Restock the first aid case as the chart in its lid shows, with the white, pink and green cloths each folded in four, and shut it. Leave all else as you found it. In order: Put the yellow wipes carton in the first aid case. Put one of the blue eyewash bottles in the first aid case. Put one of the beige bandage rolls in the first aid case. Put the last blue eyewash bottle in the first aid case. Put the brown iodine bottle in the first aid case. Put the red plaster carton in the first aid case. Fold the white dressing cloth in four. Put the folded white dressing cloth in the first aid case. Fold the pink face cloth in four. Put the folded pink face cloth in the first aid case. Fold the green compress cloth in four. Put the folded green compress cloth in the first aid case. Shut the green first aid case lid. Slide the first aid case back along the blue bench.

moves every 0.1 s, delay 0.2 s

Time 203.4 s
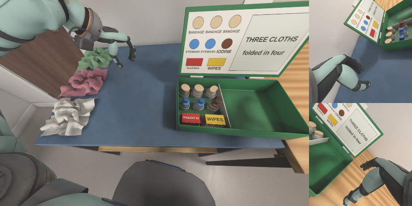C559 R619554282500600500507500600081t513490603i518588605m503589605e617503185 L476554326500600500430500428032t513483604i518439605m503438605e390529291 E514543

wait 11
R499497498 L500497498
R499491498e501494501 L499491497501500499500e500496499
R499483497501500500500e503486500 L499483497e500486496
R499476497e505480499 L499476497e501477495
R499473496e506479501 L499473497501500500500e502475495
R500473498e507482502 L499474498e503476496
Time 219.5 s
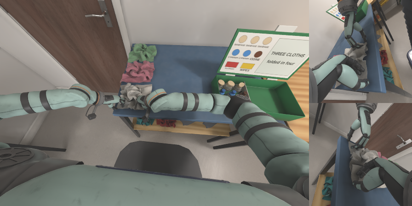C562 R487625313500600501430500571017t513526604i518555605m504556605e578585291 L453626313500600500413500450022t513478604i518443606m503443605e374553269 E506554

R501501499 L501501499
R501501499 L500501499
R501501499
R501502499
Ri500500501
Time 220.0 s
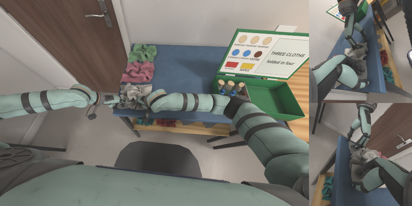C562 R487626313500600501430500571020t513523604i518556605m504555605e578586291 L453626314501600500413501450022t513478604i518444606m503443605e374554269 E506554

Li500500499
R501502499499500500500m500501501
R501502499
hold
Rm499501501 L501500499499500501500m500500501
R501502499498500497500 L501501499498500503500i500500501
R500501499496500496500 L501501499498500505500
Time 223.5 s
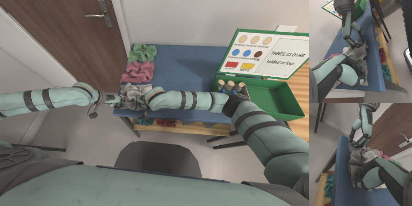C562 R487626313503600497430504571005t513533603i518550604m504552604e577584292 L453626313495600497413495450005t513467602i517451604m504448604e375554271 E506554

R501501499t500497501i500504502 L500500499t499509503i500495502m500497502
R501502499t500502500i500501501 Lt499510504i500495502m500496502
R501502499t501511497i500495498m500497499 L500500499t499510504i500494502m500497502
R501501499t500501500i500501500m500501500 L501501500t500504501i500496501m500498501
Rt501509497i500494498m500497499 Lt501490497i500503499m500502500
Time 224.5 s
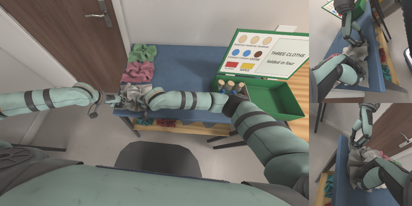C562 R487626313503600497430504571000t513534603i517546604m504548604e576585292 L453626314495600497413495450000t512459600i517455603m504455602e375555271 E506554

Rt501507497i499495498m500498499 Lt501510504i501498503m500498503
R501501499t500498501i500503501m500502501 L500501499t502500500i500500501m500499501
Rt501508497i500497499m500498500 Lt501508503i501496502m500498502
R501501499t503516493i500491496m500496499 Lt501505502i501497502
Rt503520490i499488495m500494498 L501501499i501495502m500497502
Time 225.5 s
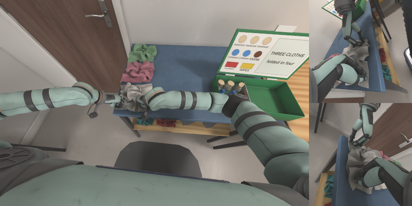C562 R487626313503600497430504571000t511535604i517543604m504543604e576585292 L453626314496600497413495450000t512466605i518457605m503456605e375554271 E506554

Rt501506499i500496499m500495500 Lt501494500i500504499
R501502499t502511496i499495498m500498499 Lt501490497i499506498m500502499
Rt504525490i498486494m501494497 Lt503477490i498514493m501506496
R501501499t506536481i497479488m501490494 L501501499t505465481i497523487m501511493
Rt506536480i497478487 Lt506465480i497523486
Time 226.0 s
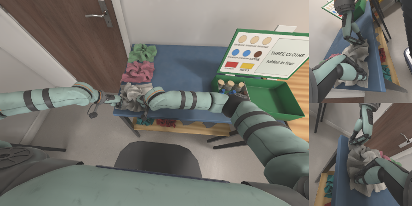C562 R487626313503600497430504571000t511536605i518541605m503539605e576584293 L453626314495600497413495450000t512464605i518458605m503460605e375554271 E506554

R501501499m500489494 Li496522488
L500500499t506469482m501511494
R502502499
hold
Rm501490494
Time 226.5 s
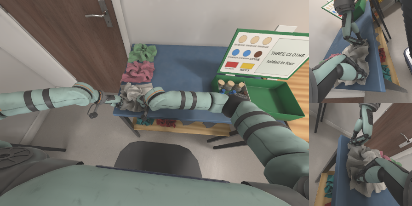C562 R487626313503600497430504571000t511541604i518539604m504539605e576584292 L453626314495600497413495450000t511459604i518461604m503461604e375554271 E506554

Lm502511494
Lt506469482
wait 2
R501499499 L501498499
R501495499 L501494499
R501489500 L501489499
R501484499t506530482 L501484499
R501483498i497480488 L501483499t506469482
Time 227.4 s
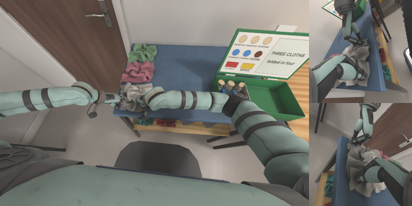C562 R487625313503600497430504571000t511543603i518539604m503539604e577584292 L453625313495600497413494450000t511458604i518462604m503462605e375554271 E506554

R501484499 L501484499
R501487499 L501487498t502502501i500498501m501498501
R501490499t501494501i500502501m500503501 L500490499t502505501i500497501m501496501
R500494499
R500497499 L501497499t500503500m500497501
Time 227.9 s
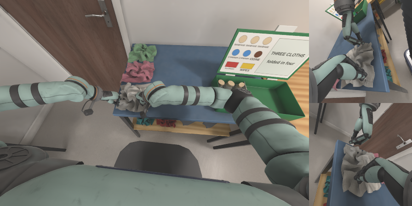C562 R487618313503600497430504571000t511543603i518539604m503539604e577580295 L453617313495600497413495450000t511460604i518459605m503461605e375548270 E506554

Rt501499500i499498499 Lt500501499i500503499m499499500
Rt501501500i499496499m500501501 Lt500501499i500502499m499498500
Rt501500499i500497499m500502500 L501499499t500502500i500501500
Rt501498500i500498500m500502501 Lt500500499i500502500m499498501
Rt500498500 Lt500499499
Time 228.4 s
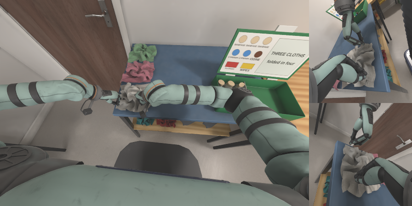C562 R487617313503600497430504571000t512539604i518543606m503539605e576579295 L453616313495600497413495450000t512461603i519458605m503460604e374547270 E506554

Rt500499500m499502501 L502499499t500500499
Rt500499500 Lt500501500i500501500
Rm499503501
hold
Ri501500500
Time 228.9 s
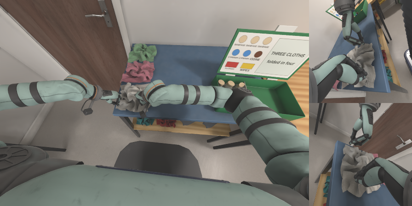C562 R487617313503600497430504571000t511538603i519542605m503540604e576579295 L453617313495600497413495450000t511462603i519459605m502460605e375548270 E506554

Rt500499499
hold
hold
Rt500501500m500501501 Li500501500
Li500501500
Li500501500
Rt500501499
Rt500500499
Rm500499499 Li500499500
Rt500501500
Lt499500499i500499500
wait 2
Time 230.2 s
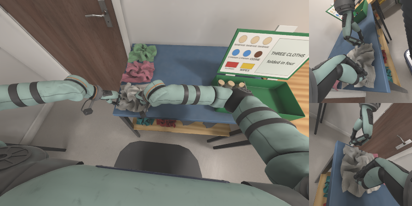C562 R487617313503600497430504571000t511537603i519541605m502542605e576579295 L453617313495600497413495450000t511462603i520459605m502459605e375548270 E506554

hold
R501499499500502500500t501500500i500502501m500501500 L501499500500501500500t500501500i501497501m500497501
R502499499500503500500t501492501i501508502m500506501 L501499501500502500500t499509501i502490503m499492501
R502499499501505501500t500484501i500515502m500512501 L501499501501504499500t499517501i501483502m499486501
R502499499501507501500t500482501i500515500m500512500 L502499501501505499500t500518501i500484501m499487500
R502499498501507501500t500488500i500512499m501511499 L502500501501505499500t501512501i500487500m500489500
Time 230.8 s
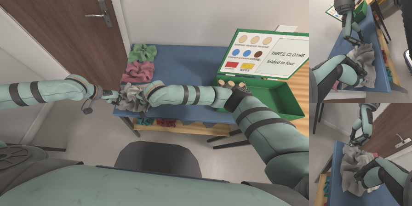C562 R487617313503600497432504573000t511534603i520545606m502545606e576580295 L453617314496600497412495452000t510466603i520455606m502454606e375548271 E506554

R502500499501507500500i499506499 L501501502501506499500i499494499m501494500
R502500499500508500500t501498500 L501501502501506499500t501501501i499498499
R502501499500508501500 L501502501500505499500i498501499m501499500
R501505499501507501500t501500500 L501507500500504500500t501499500
R501508499501505500500i499499499 L501512500t501499500m501501499
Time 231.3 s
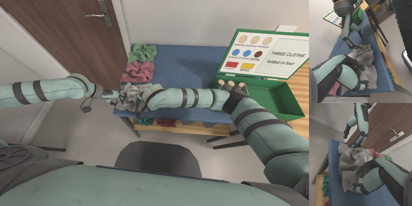C562 R488618313501600498444503582026t511520604i519559606m503558605e575582294 L454618315498600499408498462027t511481604i520441606m502441606e375549271 E506554

R501512499t501501501 L501513500
R501514500500501500500 L501510500t501499500i499501499
R501511501 L502507500
R500506500 L502504500
R500502500 L501501500
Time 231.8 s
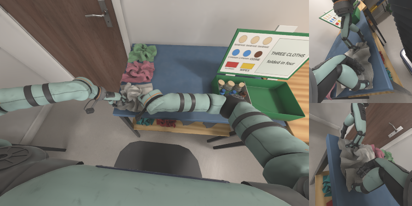C562 R488624313501600498449502586025t512520605i518558605m503558605e574585292 L454624316498600499407497465025t512480604i518442605m503442605e376553272 E506554

hold
R501499499
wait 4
R501500499 L501500499
R501501499
R501501499 L501500499
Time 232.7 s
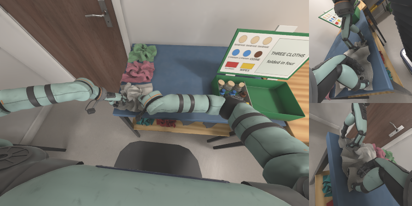C562 R488626313501600498449502586025t513521605i518558605m503558605e574586291 L454626316498600499407497464024t512479604i517443605m503443605e376554273 E506554

R501502499 L501501499
Lm500499501
R501501499t500501500i500500501 L500501499500500500500
Rm501499501 Lt501493499i500503500m500501500
Lt501488497i500507498m500503499
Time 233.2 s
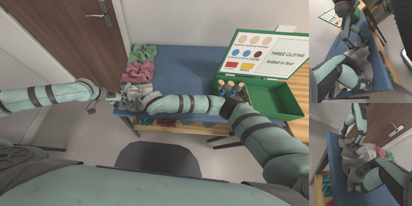C562 R488626314501600499449502586025t513521605i518558605m503558605e574587291 L454626317498600499407498464023t512479604i517443605m503443604e376555273 E506554

Lt501486497i500508498m500504499
L500501499t501493498i500504499
Rm500501500 Lt500500501i500500501m500501501
Ri500501500 Lt500504501i500498501
Lt499505502
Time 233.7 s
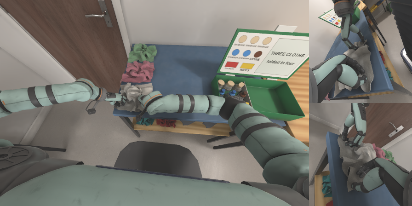C562 R488626314501600499449501586023t513521605i518557605m504557606e574587291 L454626317498600500407498464006t514467602i517450603m503447603e376555273 E506554

Ri500501500m499501500 Li500498501
Ri500501500 Lt500503501i500498501
Rm499501500 Lt500503501i500498501m500499501
Rm500500499
Rt500501500i500500501 Li500497501m500499501
Rm500499500 Lt500504501i500496501m500498501
Lt500505501i500495501m500496501
R501502499 L500502499
Lt500505500i501495501m500495501
Rt500501500i500499500 L500501499m500497501
Ri500498500m500499501 Lt500505501m500497502
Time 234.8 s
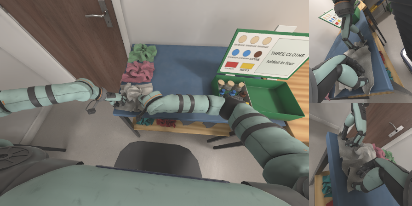C562 R488626314501600499449501586022t513522605i518557606m503557605e574587291 L454626317498600500407498464015t513474604i517447604m503446604e376555273 E506554

Ri500497500m500500501 Lt500502501m500497502
R501501498t500502500 L501502499t500495499i500501500m500499500
Rt501512497i500491498m500496499 Lt501482495i499509498m500504499
R501502499t502520493i499487495m501493497 L501501499t503472489i499516494m500507497
Rt500499500i500499500m500498500 Lm500507498
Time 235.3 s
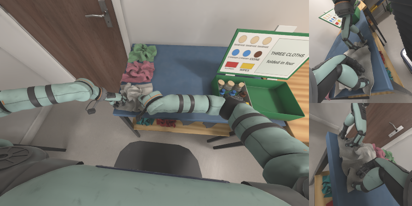C562 R488626314501600499449501586020t513523605i518555606m503556606e574587291 L454626317498600500407498464019t513477604i518446605m504445604e376555273 E506554

Rt499496502i500502501m500501501 Lt502484492i500511495m500507498
R501500498t499500500i500500501m500500501 L500500498t502490496i500509497m500504500
R501502498t501510497i500494498m500497499 Lt502494498i499507498m500502500
Rt501508497i500495498m500497499 Lt501499500i499504499m500500501
Rt500502500i500499500m500499500 L500501499t501501501i499503500
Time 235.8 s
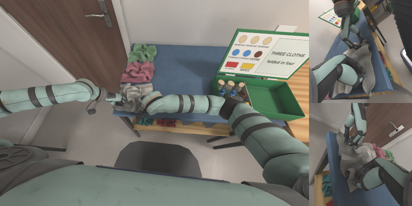C562 R488626314501600499449502586007t513531603i517548604m503552604e574587291 L454627316498600499407498464000t513459599i518455602m503453602e376555273 E506554

Rt500499501i500501501m500501501 Lt500503502i500501500m500499501
Rt500501500i500499500m500500501 L500502500t500503502i500500501
R500502499 L500502500t500504502i500498501m500498502
Rt501507498i500495499m500498500 Lt500506502i500496502m500497502
Li500495502m500497502
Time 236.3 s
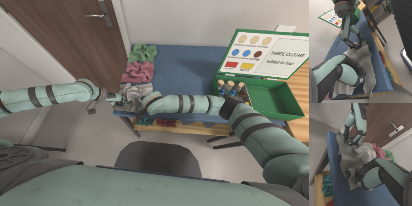C562 R488627314501600499449502586001t513534603i517546604m503549604e574587291 L454626317498600499407498464000t513465602i518455603m503453603e376555273 E506554

Rt502515493i499490496m500496498 Lt500502501i500497501m500498501
Rt502520490i499487494m500494497 L500502499t501494498i500502499m500500501
Rt502518492i499488495m500495498 L500501499t501488496i500506498m500502500
Rt502516493i500489495m500497499 Lt501488495m500502499
Rt504524488i500484492m501495498 Lt503481490i499512494m500505498
L500502499i499512494m500505498
R501501499t504526486i499482491m500494498 Lt504480488i498515492m501506497
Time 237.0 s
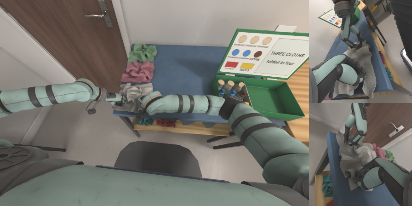C562 R488626314501600498449502586000t513534603i516545604m503545603e574587291 L454626317498600500407498464000t512462602i518456604m503454603e376555273 E506554

Lt505481489
Rt505525486i499481491m500494497 Li497510495m501506498
R501499499 L501499499t500511506i499494504m499497504
Rt505525486m501493497 Lt501508506i500496504m499499504
Ri499481490 Li501497503m500500503
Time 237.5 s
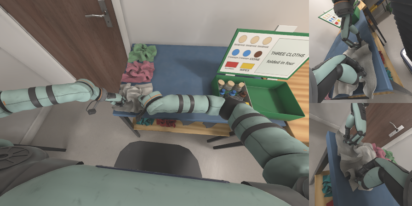C562 R488626314501600498449502586000t512537602i518545604m503545603e574587291 L454627316498600500407498464000t512455599i518460602m504456602e376555273 E506554

Lt502504503i500501501m500502501
Lt502502502i500502500m500503501
Rt505525486 L500501499i500503500m500504501
R500499499
Lt502497499i499506498m501502499
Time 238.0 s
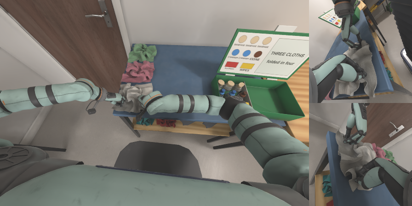C562 R488626314501600498449502586000t512537602i518544604m503545603e574587291 L454626317498600500407498464000t511458603i518459605m503458604e376555273 E506554

Lt504483492i497514493m501506496
Lt505472484i496521488m501510494
Lt505471483i496521488m501511494
hold
hold
hold
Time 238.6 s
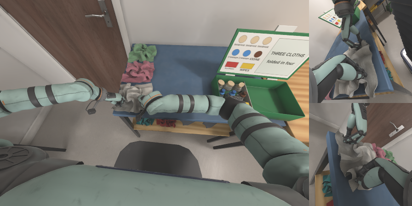C562 R488626314501600498449502586000t511537602i518544604m503545603e574587291 L454626316498600500407498464000t512456603i518461604m504459604e376555273 E506554

hold
L500501499
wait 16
R504497500 L502501499t505474485i496519489m501510495
R509495500 L504501500t504485492i498512494m501505497
R514493500i498481490 L506501501t502502499i499499499m500497500
R517491500 L507501501t501512501i500491501m500493501
R519494501t505525486 L509501502t501512502i500490502m500493502
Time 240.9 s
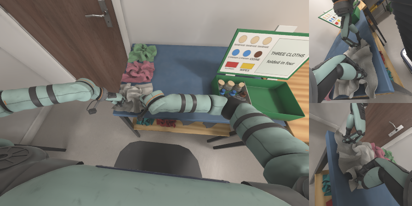C562 R490625314501600498449502586000t511537602i518544604m503545604e576586291 L455626317498600500407498464000t512456603i518461604m504460604e377556274 E506554

R520497501m501492496 L510500502i500490501m500493502
R521498501 L509500502i500489502m500492503
R520499500 L509500502i500488502m500492503
R518499500 L508500501i500493503m500491504
R515499500 L506500501i500496503m500491504
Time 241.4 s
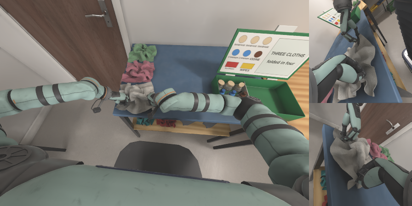C562 R501623314501600498449502586000t512538602i518544604m505545604e586585289 L459626318498600499407498464000t511457601i518457603m503457603e378559276 E506554

R511499500 L505500501m500490504
R507499500 L504500500i500495502
Li500493502m500491504
R501499499 L501501499m500492504
Li500496501m500492504
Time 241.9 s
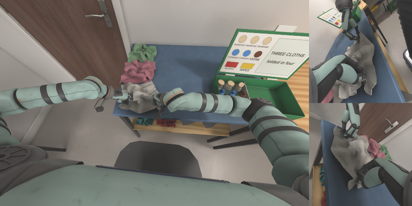C562 R507623315501600498449502586000t512538602i518544604m505545604e592584287 L462626319498600500407498464000t510459601i518457604m503453604e380560278 E506554

Lt502505501
R501498500 Lt501505501
Lt501508501i500496500m500491503
L500498499t501508501
L499494499t501509501i500495500m500490503
L498491499500502500500t500506500i500496500m500490501
L498488499500503500500t499501500i500498500m500498499
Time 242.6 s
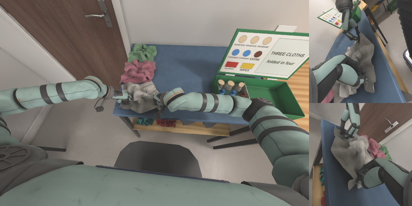C562 R507623315501600498449502586000t512538602i518544604m505545604e593583287 L462625319498600500407498464008t513471605i518451605m504449606e380560278 E506554

L498487499500505500500t499504500i500495500m500499498
L498488498500506499500t500501500i500497500m500503498
L498490498500506499500t500507500i500492500m500497499
L498492498500506500500t500502499i500498500m500501499
L498494497500506500500t500507500i500494500m500495500
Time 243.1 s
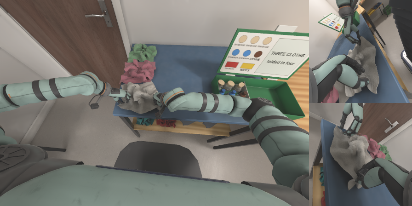C562 R507623315501600498449502586000t512538602i518544604m505545604e593583287 L460620319499600500404498471021t513477605i518445605m504442606e379555278 E506554

L498495497500505500500t500502500i500499500m500499500
L498497498500503500500t500507500i500493500m500493500
L499498498500502500500
hold
hold
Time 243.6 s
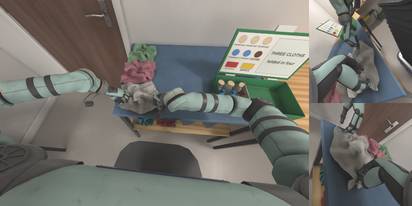C562 R507623315501600498449502586000t512538602i518544604m505545604e593583287 L459618318499600500402499480031t513483605i518439605m504439605e378553277 E506554

L501499499
hold
hold
L501499497500502500500t500497500i500503500m500503500
L502499496500503500500t500496500m500501500
L502499496500505500500t501485498i500509499m500505499
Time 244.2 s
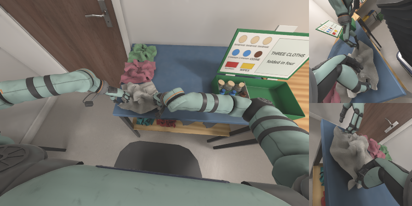C562 R507623315501600498449502586000t512538602i518544604m505545604e593583287 L459618318499600500402499482040t513487604i518434605m504434605e378553277 E506554

L502500496500507500500t500498500i500502500m500501500
L502501496500507500500t501488498i500509499m500506499
L502503496501508500500t500505501i500498501m500500501
L502504497501508500500i500498500
L502505498500507501500m500498500
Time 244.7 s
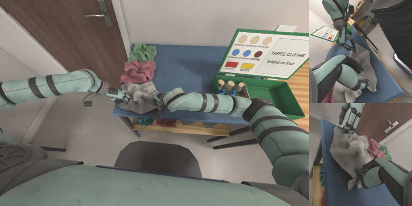C562 R507623315501600498449502586000t512538602i518544604m505545604e593583287 L459619316499600500400499493023t513476604i518442605m504439605e379554278 E506554

L501508499500505501500i500498500
L501510499
L501509500
L501507500
hold
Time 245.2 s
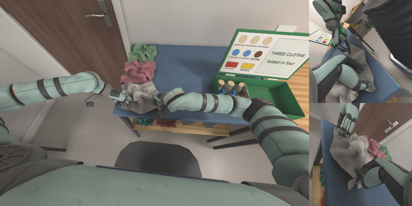C562 R507623315501600498449502586000t512538602i518544604m505545604e593583287 L460624316499600500400499502032t513483605i518438605m504438605e380558279 E506554

hold
L501499499
hold
hold
hold
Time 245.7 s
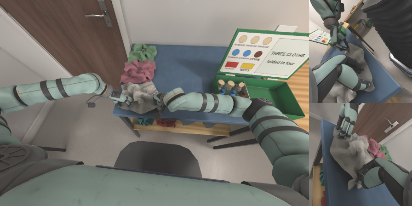C562 R507623315501600498449502586000t512538602i518544604m505545604e593583287 L460626316499600500400499502032t513483605i518438605m504438605e380560279 E506554

L500499499
L500500499
hold
hold
L501501499
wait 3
Li500499500
hold
L500501499
Lt500499499i500501500m500502500
Lt500493499i500503500
Lt501485497i500508499m500504499
Lt502479494i499513497m500505498
L500501499t502479493i499514496m500507498
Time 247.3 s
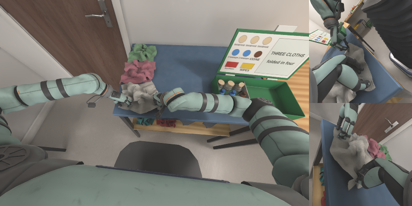C562 R507623315501600498449502586000t512538602i518544604m505545604e593583287 L460626316499600500400499502027t513480604i518440605m504440605e380560279 E506554

L500501499t501488496i500509498
Lt500499501i500502501m500503501
Lt499504502i500499501m500500501
L501501499t499505502m500500501
Lt499505502i500498501m500500501
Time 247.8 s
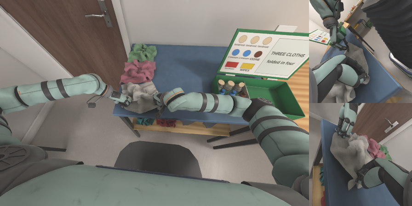C562 R507623315501600498449502586000t512538602i518544604m505545604e593583287 L460626316499600501400499502002t515463600i517451603m504447603e380560279 E506554

Lt499505502i500497501
L500500499t499505502i501496502m500498502
Lt499508502i501493502m500497501
L500501499t499509502i501493502m500496501
Lt500509501i500493501
Lt500508501i500493501m500496501
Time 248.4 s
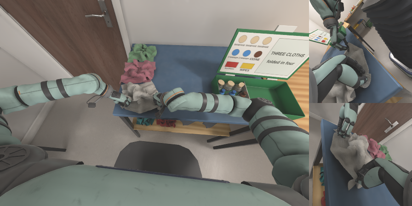C562 R507623315501600498449502586000t512538602i518544604m505545604e593583287 L460626316499600501400499502009t513470603i518450604m504447604e380560279 E506554

Li500495501m500499501
Lt500501501m500498501
L501501499t501492499i500502500m500501500
Lt501484496i500507498m500504499
Lt502477492i500512496m500507498
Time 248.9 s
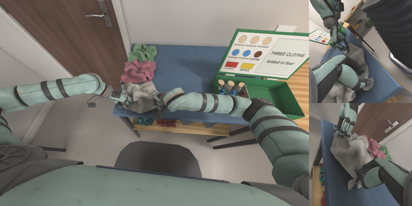C562 R507623315501600498449502586000t512538602i518544604m505545604e593583287 L460626316499600501400499502020t513477604i518445604m504444605e380560279 E506554

Lt503475489i499515494m500509497
Li499512496m500507498
Li499512496
L500500499t502486494i500511497
Lt502489495i500509497m500504499
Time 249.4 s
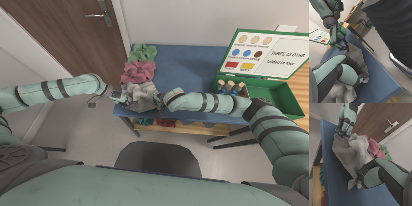C562 R507623315501600498449502586000t512538602i518544604m505545604e593583287 L460626316499600501400499502000t513462601i517453603m504451603e381560279 E506554

L500501499t501494498i501506499m500503500
Lt500498499i500503499m500502500
Lt500499500i500502500m500501500
Lt500501501i500501500
Lt500499500
Lt501491497i500506498m500503499
L500501499t502483492i500511496m500506498
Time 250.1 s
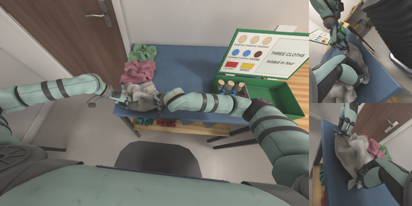C562 R507623315501600498449502586000t512538602i518544604m505545604e593583287 L460626316499600501400499502000t513464602i517453604m504451604e380560279 E506554

Lt503477488i499515493m500508497
Lt503476487i499516493
Lm501508497
Lt503478487m501508496
Li497515492
Lm501509496
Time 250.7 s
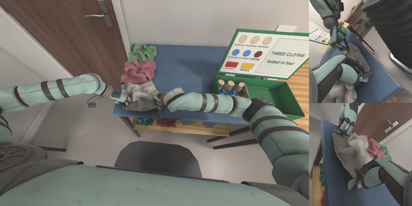C562 R507623315501600498449502586000t512538602i518544604m505545604e593583287 L460626316499600500400499502000t513459601i520456603m503454604e380560279 E506554

Li498515492
hold
Lt506479488
Lm500510496
hold
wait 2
